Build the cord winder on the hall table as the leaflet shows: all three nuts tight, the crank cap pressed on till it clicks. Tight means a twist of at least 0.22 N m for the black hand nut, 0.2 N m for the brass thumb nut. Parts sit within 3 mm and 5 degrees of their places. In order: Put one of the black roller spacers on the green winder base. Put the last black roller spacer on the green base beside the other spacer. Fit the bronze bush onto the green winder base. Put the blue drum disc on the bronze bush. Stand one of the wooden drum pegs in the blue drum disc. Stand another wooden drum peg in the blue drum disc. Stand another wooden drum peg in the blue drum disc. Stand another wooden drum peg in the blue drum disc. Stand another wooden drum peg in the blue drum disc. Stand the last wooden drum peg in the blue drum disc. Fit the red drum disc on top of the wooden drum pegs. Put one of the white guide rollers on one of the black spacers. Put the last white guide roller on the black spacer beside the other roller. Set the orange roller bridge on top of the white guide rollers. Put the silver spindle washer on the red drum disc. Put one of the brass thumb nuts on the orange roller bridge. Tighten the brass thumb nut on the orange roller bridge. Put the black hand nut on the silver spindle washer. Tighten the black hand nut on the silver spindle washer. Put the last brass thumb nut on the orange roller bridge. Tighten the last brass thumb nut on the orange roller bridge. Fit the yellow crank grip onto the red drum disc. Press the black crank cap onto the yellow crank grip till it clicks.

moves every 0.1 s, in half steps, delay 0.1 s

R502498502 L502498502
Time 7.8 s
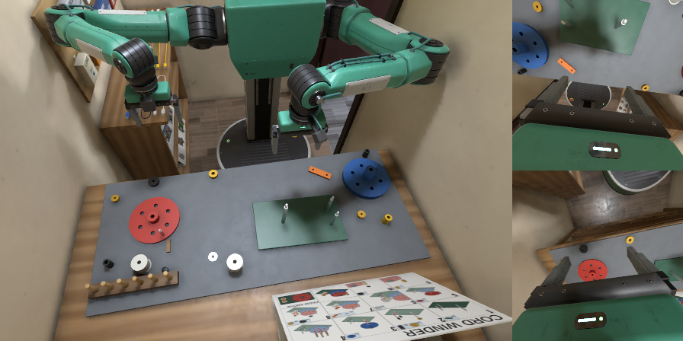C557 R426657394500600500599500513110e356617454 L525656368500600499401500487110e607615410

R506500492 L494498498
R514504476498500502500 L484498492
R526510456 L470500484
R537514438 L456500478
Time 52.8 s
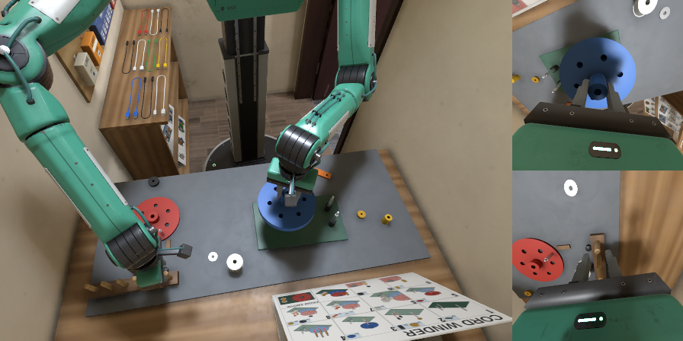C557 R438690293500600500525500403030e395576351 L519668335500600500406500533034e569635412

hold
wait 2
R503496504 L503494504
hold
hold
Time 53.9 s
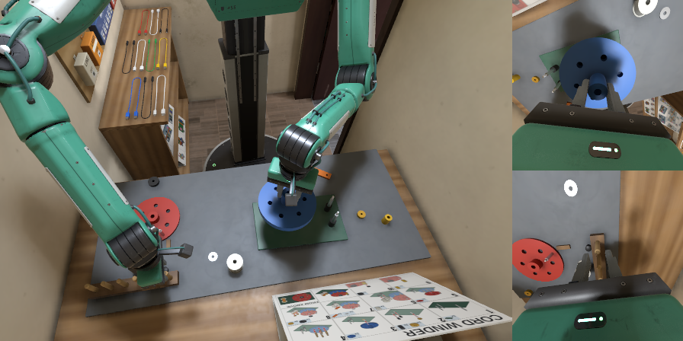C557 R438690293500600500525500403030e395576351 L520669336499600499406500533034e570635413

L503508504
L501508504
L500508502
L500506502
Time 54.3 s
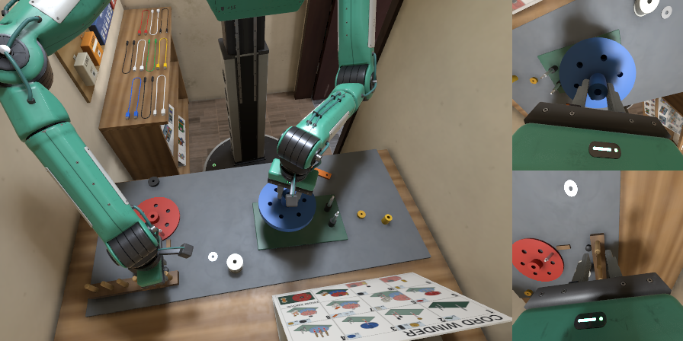C557 R438690293500600500525500403030e395576351 L520671336499600499406500533034e570636414

L502506502
L501508504
L501508504
L502508502
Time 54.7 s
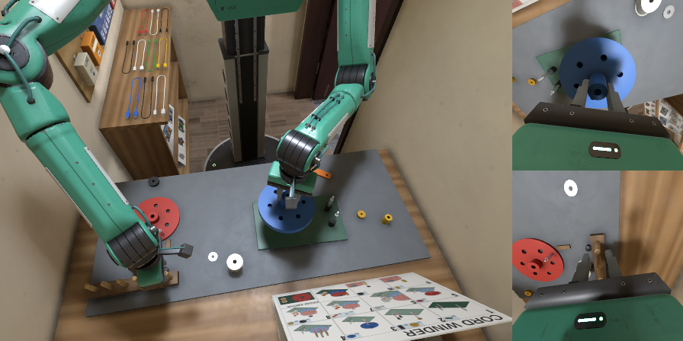C557 R438690293500600500525500403030e395576351 L520674336499600499406500533034e569636415

L502504502
hold
hold
R502508502 L502512502
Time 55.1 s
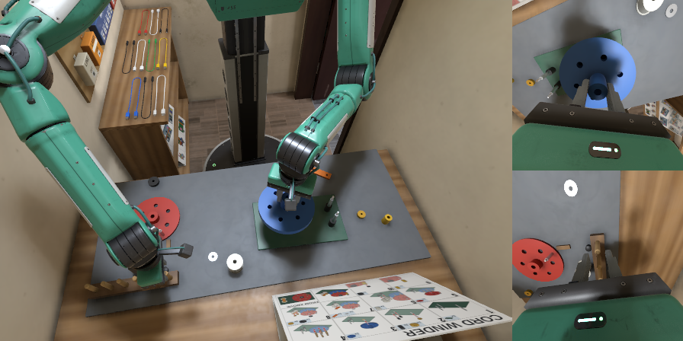C557 R438690293500600500525500403030e395576351 L520675336499600500406500533034e569636415

R502518502 L502530502
R502530502 L501550504
R502532502 L502560502
R501528504 L502564502
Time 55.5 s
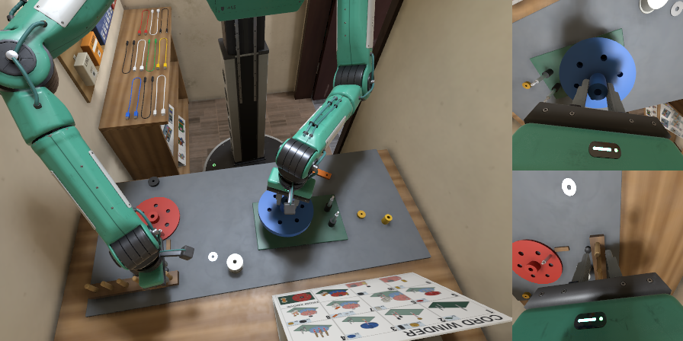C557 R438695293500600501525500403030e398580351 L520683336499600499406500533034e568638417

R500518502498500500470 L500558504
R501510504 L500546504
L501532504500502500510
R502498502 L502514502
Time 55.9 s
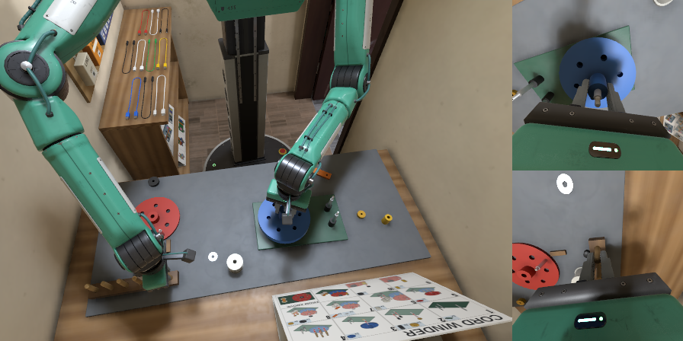C557 R438699293500600500525500403010e399582351 L520696336499600500406500533034e567639418

L502502502500500500500
hold
hold
hold
R502480502e500488496 L500480502
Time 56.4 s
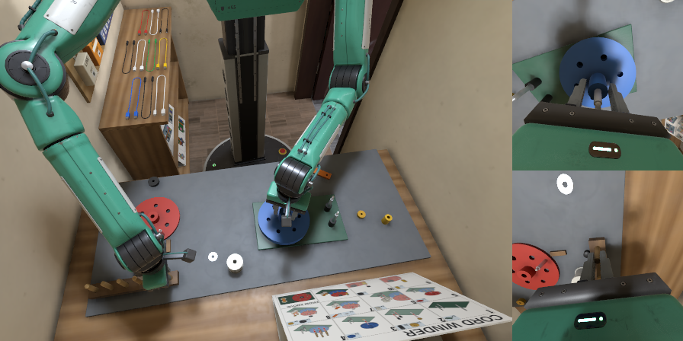C557 R438699293500600500525500403010e399582351 L520697336500600500406500534044e567639418

R504460502e493474495 L500462504
R511446505e489464495 L501440510
R524444515 L502430520
R549450526 L501434538
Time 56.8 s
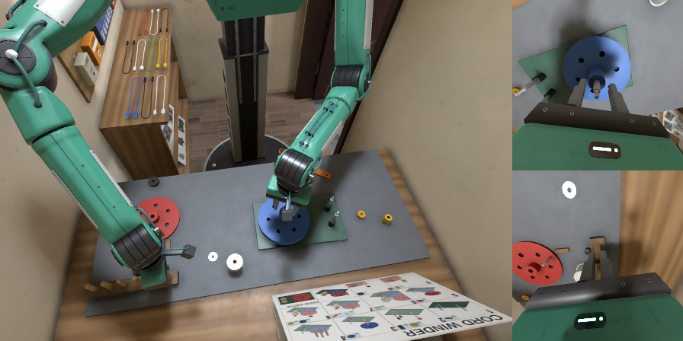C557 R440690294500600499525499403010e396575350 L519686338499600499406500534044e569639418

R574458537 L499452560
R589466545 L496470584e523520545
R593468548 L496482600e525524558
R597468550 L494488610
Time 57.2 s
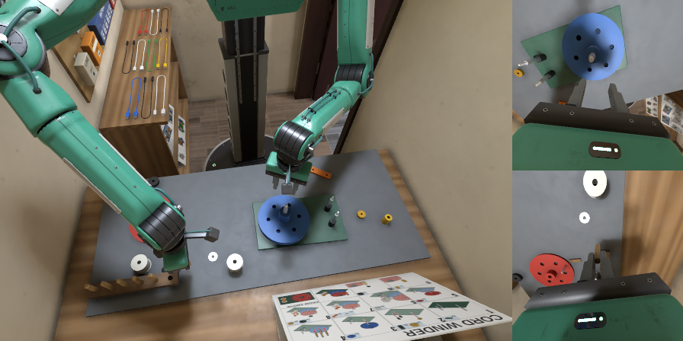C557 R457683302500600499525500403010e400569347 L519678353499600499406500534044e574643428

R597466548 L492490612
R597466548 L492490612
R599468549e555486483 L492490612
R599468550e563488482 L494490612
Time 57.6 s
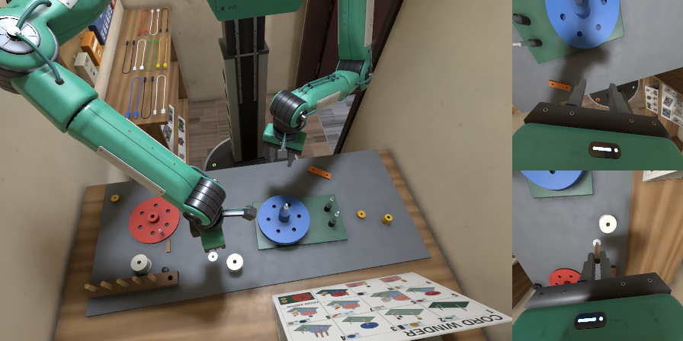C557 R477676312500600499525500403010e410566344 L517676376500600499406500534044e578648443

R597468548e564488484 L494490610
R597468548e566492486 L495490608
R595468548e568494488 L495488606
R595468548e570492490 L494490596
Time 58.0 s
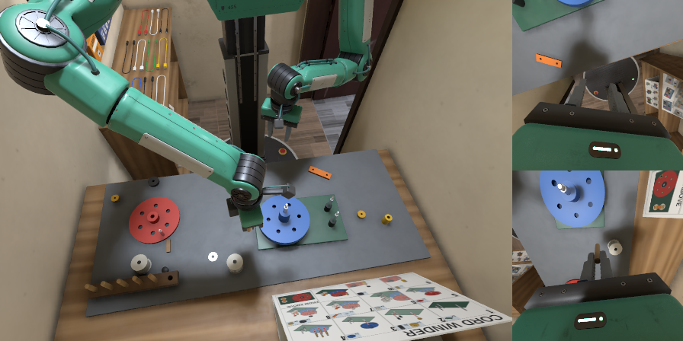C557 R498670322499600499525500403010e423563341 L516674399500600499406500534044e581650459

R597466548e573494493 L494492582
R593470548e571498497 L494494562
R585476543e573498499 L497494544500500498500
R572494537 L497496524
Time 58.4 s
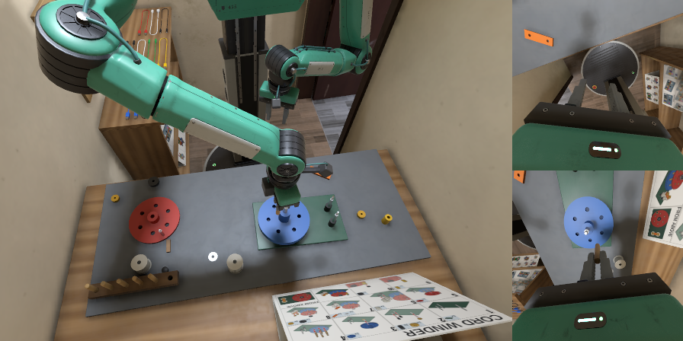C557 R517664331499600499525500403010e438562340 L515673413500600499406500534044e583651468

R555516529
R542548521500500498500
R532572516
R524580515 L500500502
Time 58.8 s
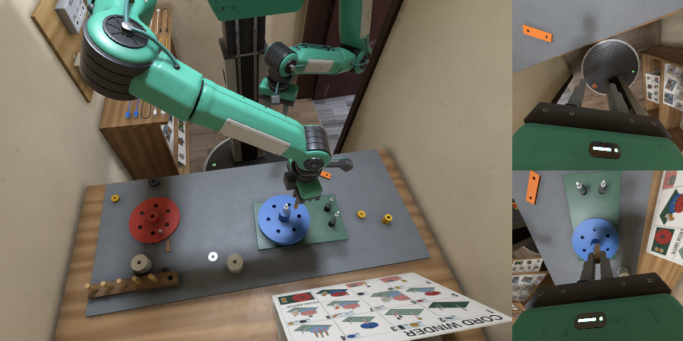C557 R527673336499600500525500403010e449569342 L515673413500600499406501534044e583651468

R523572513
R517558510
R511540507
R503520504
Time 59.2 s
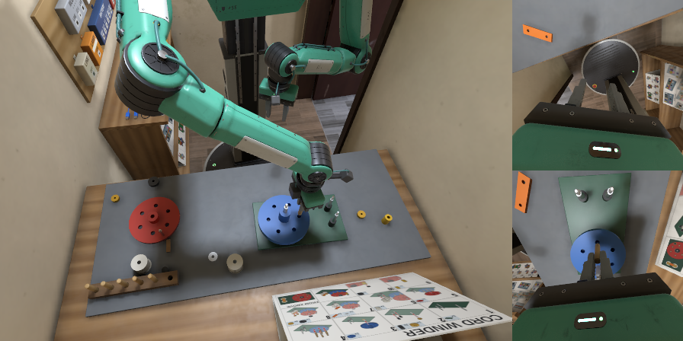C557 R531686338500600500525500403010e455579344 L515673413500600499406501534044e583651468

hold
hold
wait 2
R498498500
L496500500
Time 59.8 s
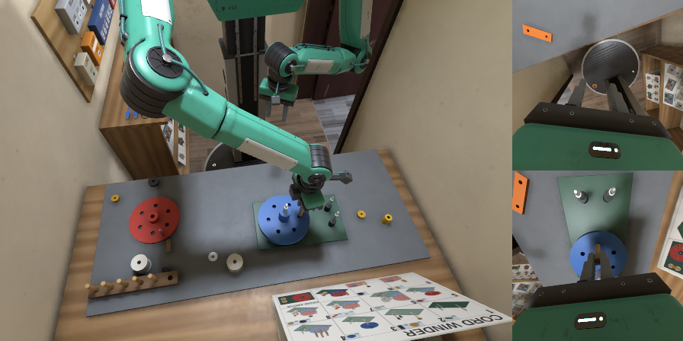C557 R531687338500600500525500403010e455580345 L515673413500600499406501534044e583651468

hold
R498498502
L500498502
hold
R498500502
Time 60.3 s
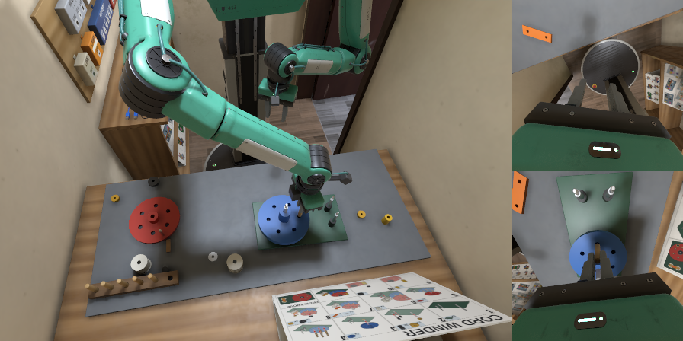C557 R531687338500600500525500403010e455580345 L515673413500600499406501534044e582651468

R498504502
R498508502
R500510502
R500510502
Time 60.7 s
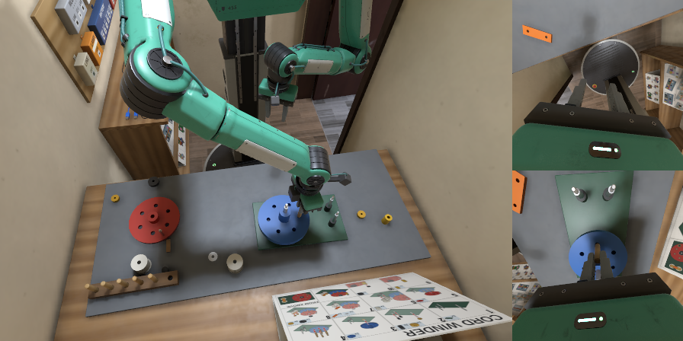C557 R531689338500600500525500403010e455581345 L515673413500600499406501534044e582651468

R500510504
R498510502
R498510502
R500510502
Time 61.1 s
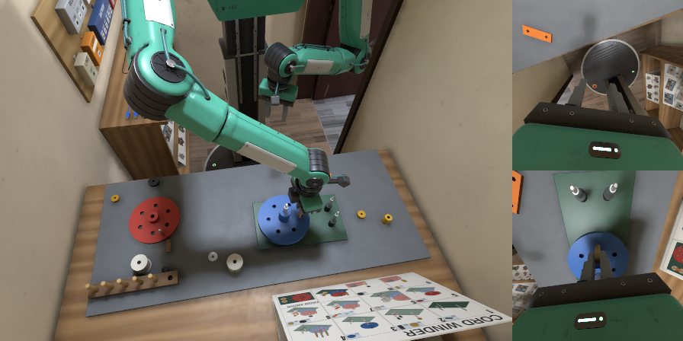C557 R531691338500600500525500403010e455583346 L515673413500600499406501534044e582651468

R500510502500500500511
hold
hold
hold
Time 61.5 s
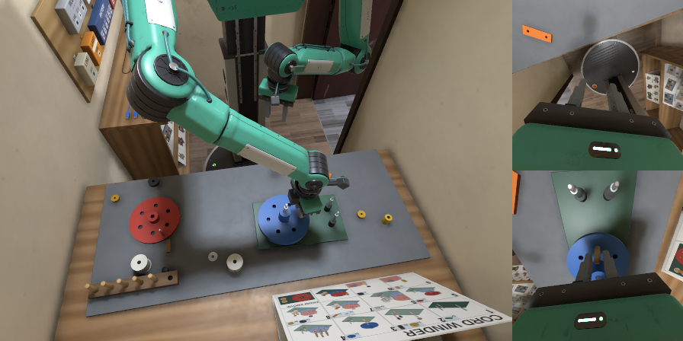C557 R531693338500600500525500403021e456584346 L515673413500600499406501534044e582651468

hold
hold
hold
hold
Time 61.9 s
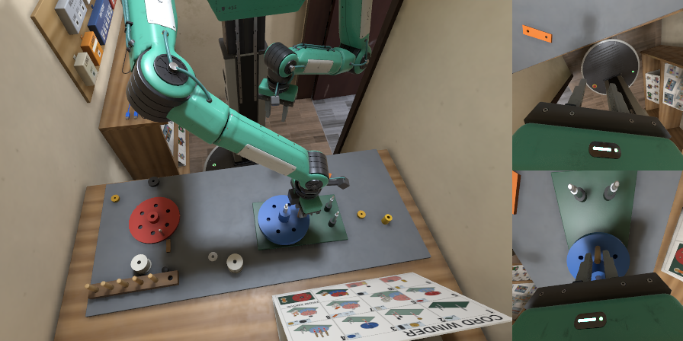C557 R531693338500600500525500403021e456584346 L515673413500600499406501534044e582651468

hold
R498482502
R496462500
R488442497e482458486
R477432493e472448482
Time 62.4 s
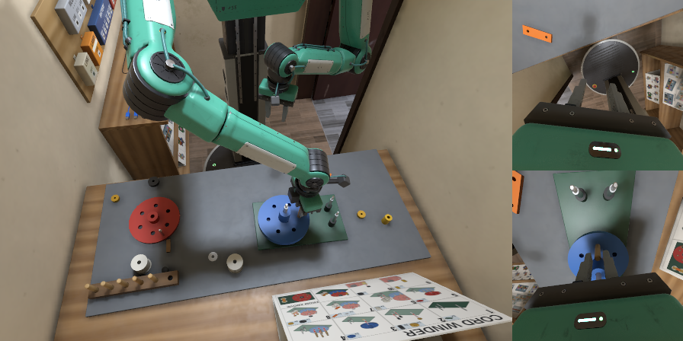C557 R531688337500600500525500403021e454579344 L515673413500600499406501534044e582651468

R456438482
R435454472502500500509
R416478463
R404496460
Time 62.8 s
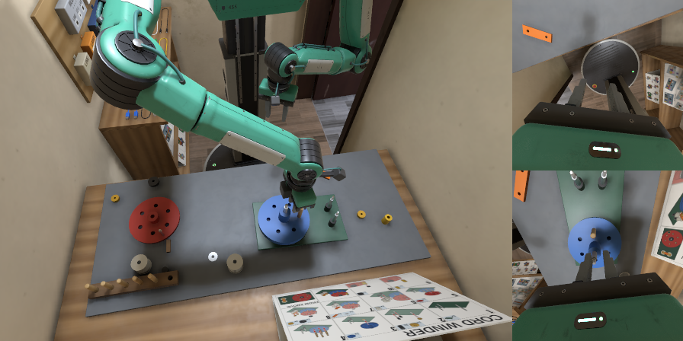C557 R520676333500600500525500403030e441570341 L515673413500600499406501534044e582651468

R400510459
R402512458
R404514460e437498504
R404514458
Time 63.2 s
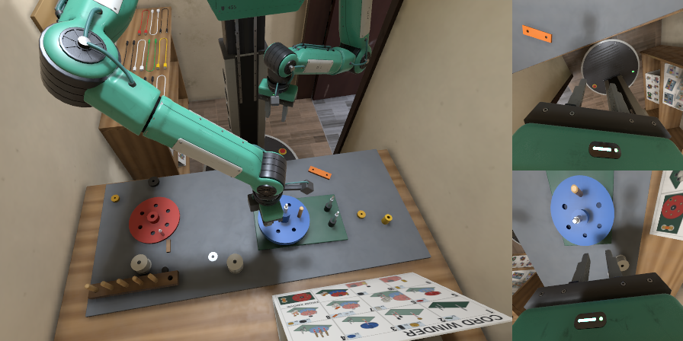C557 R500678324500600500525500403030e425569341 L514673413500600499406501534044e582651468

R402514458
R400514457
R400514457
R404514460
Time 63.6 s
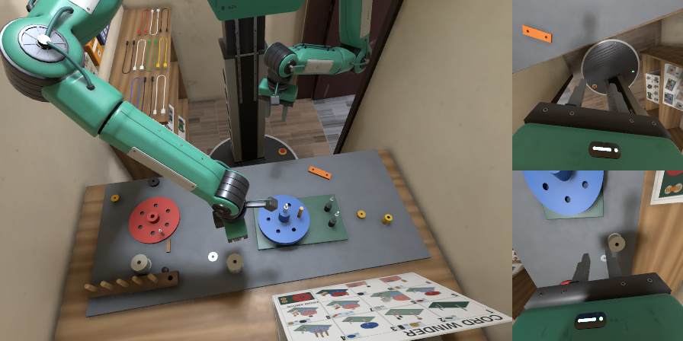C557 R479682314500600501525500403030e410570344 L514673413500600499406501534044e582651468

R406514460e454504514
R406512458
R404512458
R402514460
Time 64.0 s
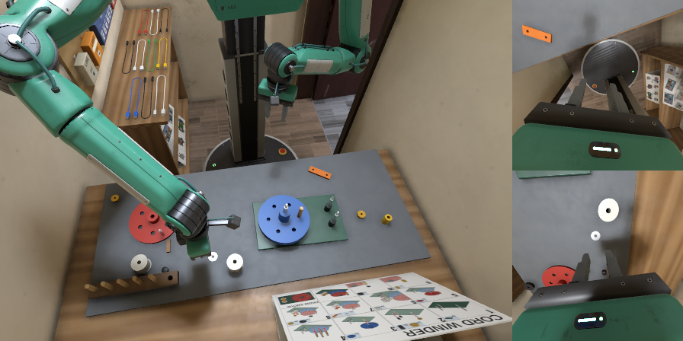C557 R459685305501600501525501403030e400571348 L514673413500600499406501534044e582651468

R402512458
R408512460
R418512464
R429510469
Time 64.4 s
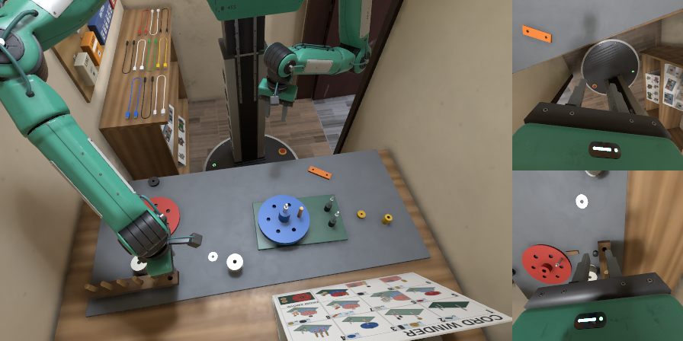C557 R439688296501600501525501403030e393574352 L514673413501600499406501534044e582651468

R446506477
R464502485
R483500494
R494498499
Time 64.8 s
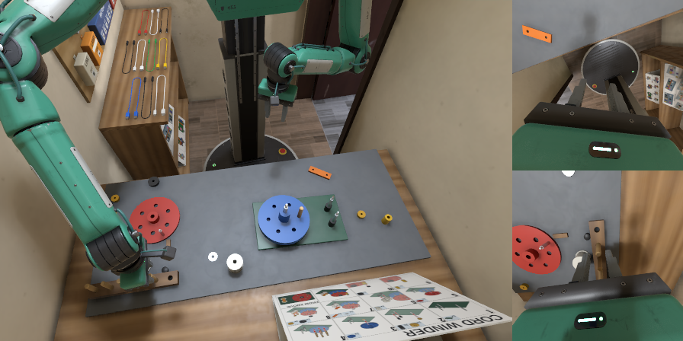C557 R428690291501600501525501403030e391576353 L514673413501600499406501534044e582651468

hold
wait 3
R503496504
hold
hold
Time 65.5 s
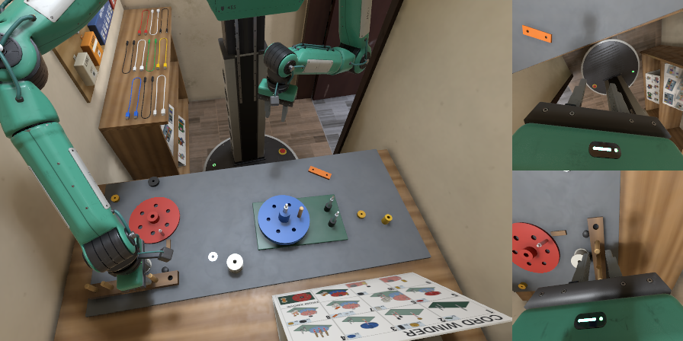C557 R428690291501600501525501403030e391576353 L514673413501600499406501534044e582651468

hold
R502508502
R502520502e517514496
R504530502498500502500e521516497
R502532502
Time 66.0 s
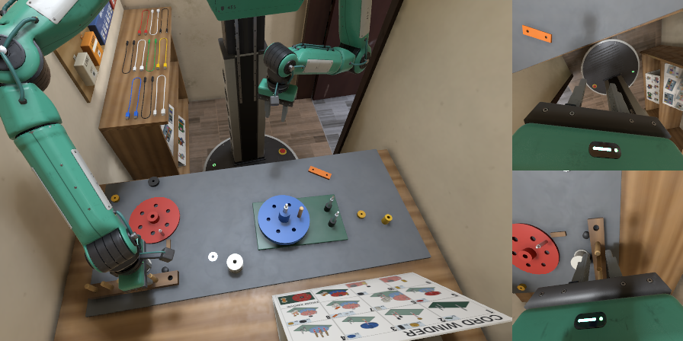C557 R428693291501600501525500403030e393578352 L514673413501600499406501534044e582651468

R501528504
R500518502
R502508502
hold
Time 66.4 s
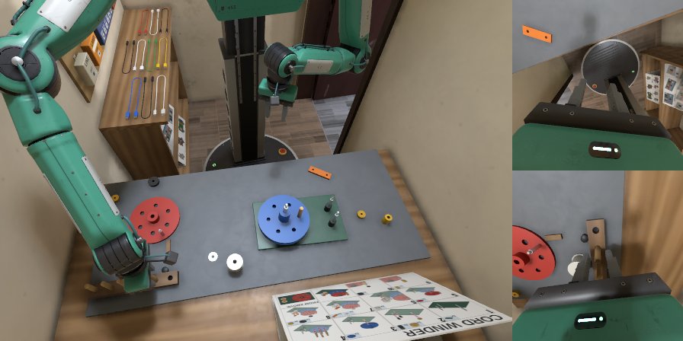C557 R428699291500600500525500403030e395582352 L514673413501600499406501534044e582651468

hold
R502498502500500500470
hold
hold
